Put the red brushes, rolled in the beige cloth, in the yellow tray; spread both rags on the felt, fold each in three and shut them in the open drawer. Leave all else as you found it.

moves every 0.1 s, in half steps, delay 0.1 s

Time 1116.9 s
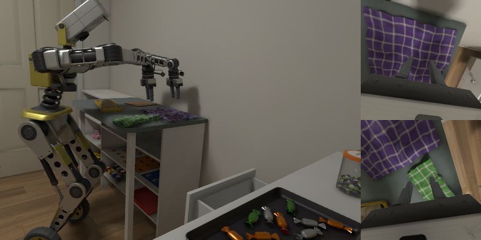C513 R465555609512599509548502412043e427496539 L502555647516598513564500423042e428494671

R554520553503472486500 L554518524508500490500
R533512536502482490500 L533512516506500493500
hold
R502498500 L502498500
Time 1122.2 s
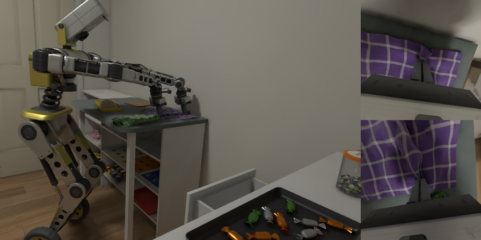C513 R479582622521596518564500423002e424515557 L517582655523596518564499423002e434517648

R502508500
L500508500
R500506500
L500510500
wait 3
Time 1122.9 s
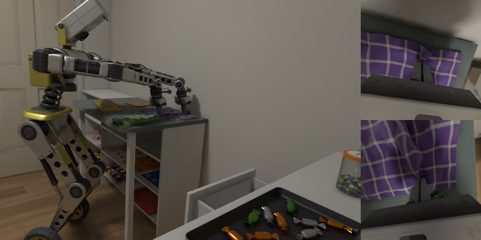C513 R479582622521596518564500423002e424515557 L517582655523596518564499423002e434517648

hold
L500508500
hold
L500510500
hold
hold
hold
L500508500
hold
L500510500
R500504500
hold
R500506500
L500508500
hold
hold
hold
L500510500
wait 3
L500508500
hold
L500510500
hold
hold
L500508500
hold
L500510500
hold
hold
L500508500
hold
hold
L500510500
hold
hold
R498492502 L497496503
R493478503500500500500 L494482507
R493468505502500498500 L494468511502500500500
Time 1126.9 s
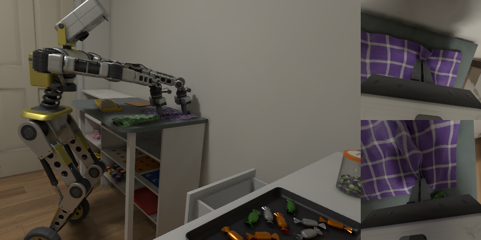C513 R479581622521596518564500423002e424515557 L517582655522596518564499423002e434516650

R490464506503500497500 L492464508
R486462509 L488462516
R480462518502500498500 L480462524
R478460524503500497500 L477460528
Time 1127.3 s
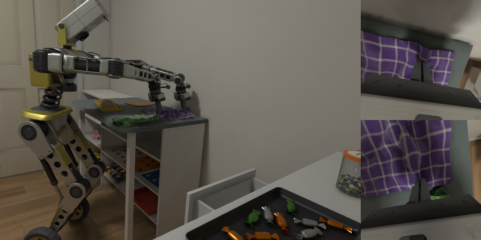C513 R477574623523595519564500423002e425510553 L515575657522596519564500423002e433510660

R478462524503500497500 L478462526
R478470524503500497500 L476470527498500500500
R476480527501502494500 L475478529498502498500
R475484529501502494500e495478513 L475484531498502498500e475478550
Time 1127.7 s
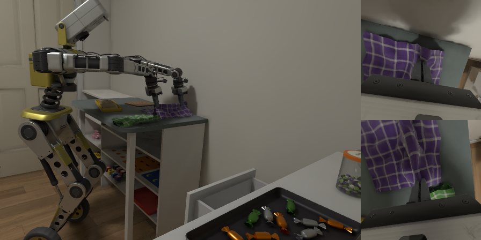C513 R472566628525594521564500423002e425506553 L510567663523596519564500423002e429504672

R476484527501500494500 L475484529
R476482525501500496500 L475484529496500499500
R476484527499502496500 L475484529
R476490527499502494500 L475490529497502497500
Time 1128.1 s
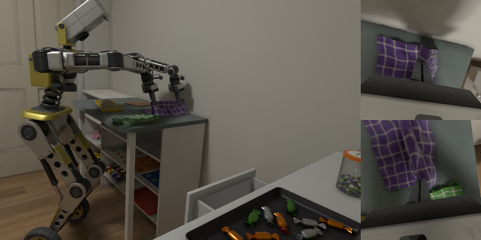C513 R467563634529593522563498423002e424502556 L505563669524596517563498423002e424500682

R478498526502502492500 L475496529499502496500
R480500526502502492500 L477500530499502496500
R480500524502502492500 L480500526499500496500
R486500515501500494500 L486502517498500498500
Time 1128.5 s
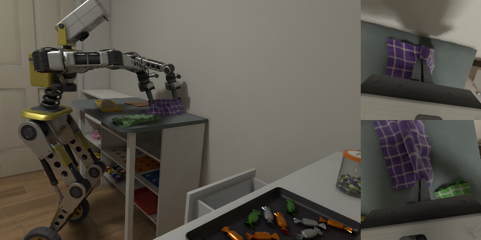C513 R462561640534591521562495422002e423500560 L500562676527595515562495422002e417499691

hold
hold
hold
R500500498
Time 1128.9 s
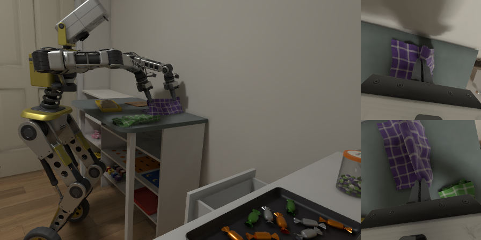C513 R461561642537590522562494421002e422500561 L498562678528595515562494422002e415499693

R501500496 L503500497 B500500501
R501500496 B500500503
R501500496500502500500 L503500495500502500500 B500500505
R501500496 L504500493 B500500508
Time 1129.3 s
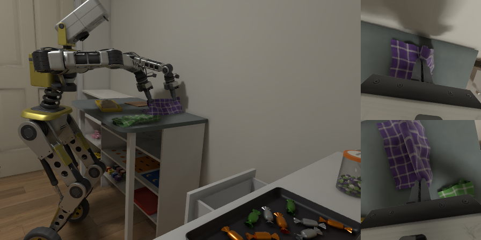C513 R461561642537590522562494422002e422500561 L498562678528595515562494422002e415499693

R504500493498502500500 L506500489 B500500510
R505500489500504500500 L509500486500502500500 B500500512
R508500483500504500500 L512500482500504500500 B500500513
R508500481500504500500 L515500477500506498500 B500500515
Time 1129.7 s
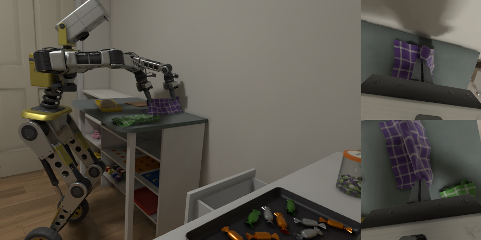C513 R460561644537590522562494422002e424499562 L497562680528595515564494423002e414499694

R511500478500506500500 L517500471500506498500 B500500517
R510500475500506500500 L517500469500506500500 B500500519
R512500474500506500500 L520500465500506500500e520492474 B500500520
R514500472500506500500 L523500462500506500500e521494472 B500500521
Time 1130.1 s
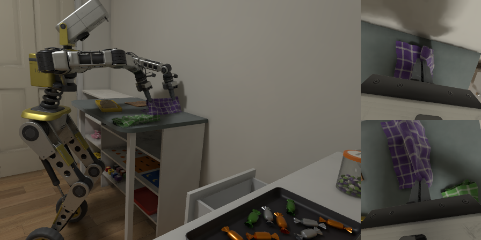C513 R459561645536590523563494423002e426499562 L496562682528595515564494423002e412500693

R515500469498508500500 L525498460500508500500 B500500522
R516500467498508500500e507488477 L526500457500508500500 B500500523
R516500465500508500500e510490475 L528502455500508500500 B500500523
R516500465500510502500e508490473 L529502453500510498500 B500500524
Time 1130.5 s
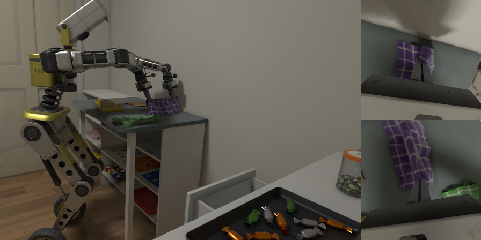C513 R459561646536590523564493424002e430497563 L495562683527595515565494424002e410499691

R516500463500510502500 L529500451500510498500 B500500524
R516500463500510500500 L529498451500510500500 B500500524
R519500461500510500500 L530500449500510500500 B500500524
R519500461500510500500 L530502449500510500500 B500500524
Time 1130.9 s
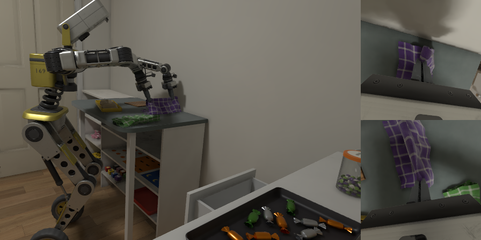C513 R458561646536591523564494424002e434496563 L494562684528595516565493424002e409500688

R518498463500508500500 L531500452500508500500 B500500524
R516500463500508500500 L531498452500508500500 B500500523
R516500463500510500500 L529500451500510498500 B500500522
R516500465500510500500 L529500453500510498500 B500500520
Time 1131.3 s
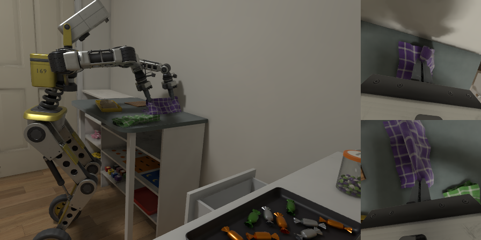C513 R458561646536590523565494424002e438495563 L494562684527595516565494425002e408502684

R518500465500508500500e508490475 L528500455500508500500 B500500519
R516500467500508500500 L526500457500508500500 B500500518
R513500468498508500500 L523500460500508500500 B500500516
R512500472498508500500 L522500464500508500500 B500500514
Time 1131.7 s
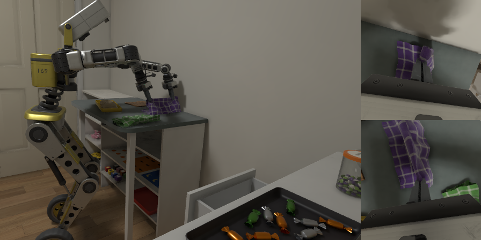C513 R459561646536590523564494424002e442493563 L495562683528595515565494424002e408504678

R514500474500506500500 L522500464500506498500 B500500512
R511500476500506500500 L519500469500506498500 B500500511
R509500479500504500500 L516500475 B500500509
R508500483500504500500 L513500478500504500500 B500500507
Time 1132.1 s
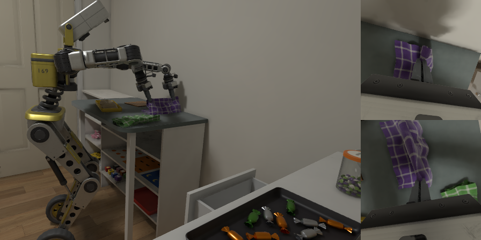C513 R459561644536590522563494423002e444493563 L496562681528595515564493423002e408506672

R507500485500504500500 L513500480500504500500 B500500504
R505500489 L512500484
R504500491500502500500 L509500488500502500500
R504500493 L506500491
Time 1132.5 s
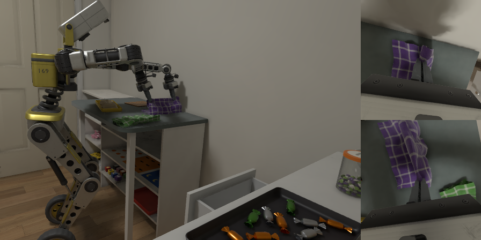C513 R460561643537590522562494422002e445493561 L497562679528595515563493423002e410507665

R501500496500502500500
R500500498 L500502498
hold
hold
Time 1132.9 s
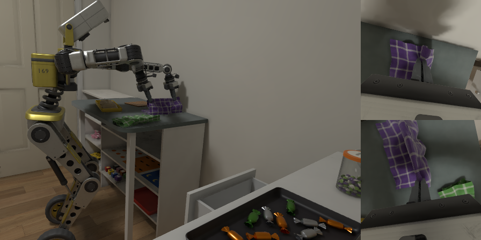C513 R461561642537590522561494421002e445493560 L498562678528595514562493422002e411508661

hold
R486506517493500505500 L486504517496500501500
R472512535486502509500 L472508533492502500500
R463514545481502510500 L465510546490502500500
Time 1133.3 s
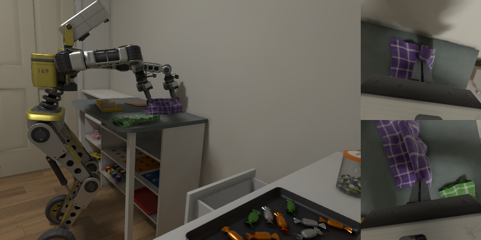C513 R459562644535592519561493421002e445493562 L496562680528595513562492422002e410507665

R464514541484502509500 L465512539489502502500
R468522534486502507500 L470520532491502502500
R470530532487502503500 L473532531492502500500
R472536533489502504500 L475538529490502500500
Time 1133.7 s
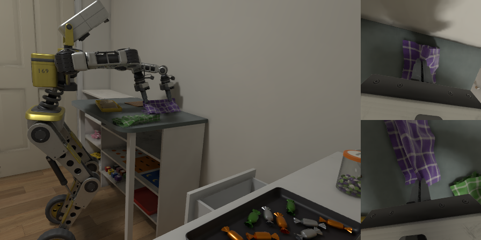C513 R452566652529595507561487422002e439497577 L489566688528596506561487422002e403507682

R475536531489502502500 L477536530490502498500
R480536524491502502500 L483536523492502498500
R484536517494500501500 L486536515
R489536514494500501500 L489536512496502499500
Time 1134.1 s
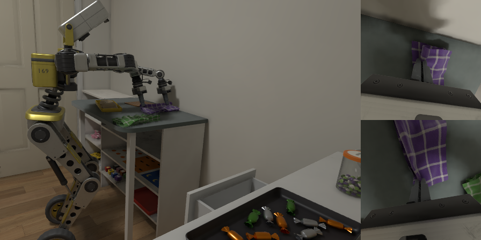C513 R447573658528596500560483422002e432503588 L485573693529596500560482422002e398512689

R489534512494500501500e475520529 L489532514496500499500
R492522508 L494522511496500499500
hold
hold
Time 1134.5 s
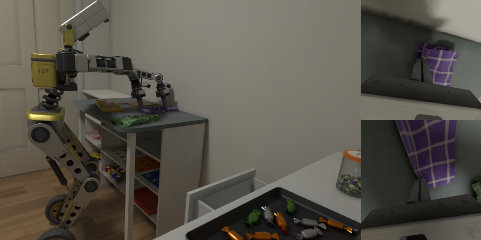C513 R445580660527596496560480423002e428508593 L483579696529596497559479422002e396515691

hold
hold
hold
R505502503 L502506498
R509506506498502500507 L506510499500500502507
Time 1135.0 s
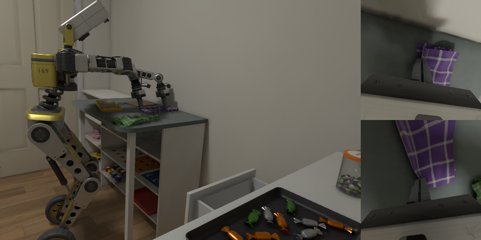C513 R445580660528596496560480423002e428508593 L483579695529596497559479422002e396515691

R507506508500502500500 L503510503502500502500
R501502506502500500508 L498506502502500502516
R497498505 L497496505
R495496505502500500500 L497494505502500500500
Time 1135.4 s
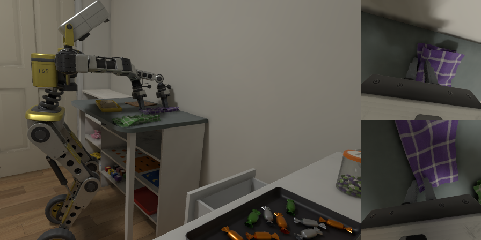C513 R446580662527596497560480422017e427509594 L484581696528596498560481422018e397516689

hold
L500500502
hold
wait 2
R498488502503498505503 L498486502502498502503
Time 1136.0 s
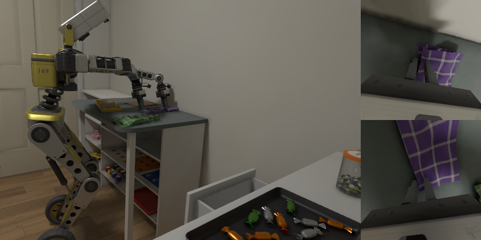C513 R445580662527596497560481422017e427509594 L483580697528596499560482422018e397516690

R497474503505498507506 L495472503503498505506
R497466503507498506500 L495464503505498503500e503472505
R497466503507498506506 L493466503507498506506
R503460505508496510500 L494460499508498510500
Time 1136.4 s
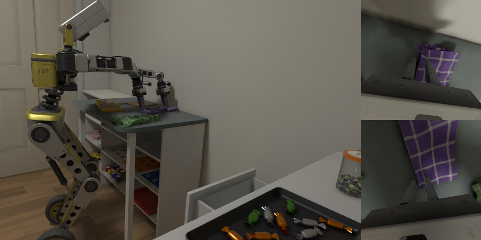C513 R445576663524597500561485422023e429506592 L483576697526597501561485422024e397513690

R510452508510496512506 L496452491510498512506
R516448510512498513500 L496446489511496515500
R514450509512498511500 L494450490511496515500
R509470504 L495470493506498510500
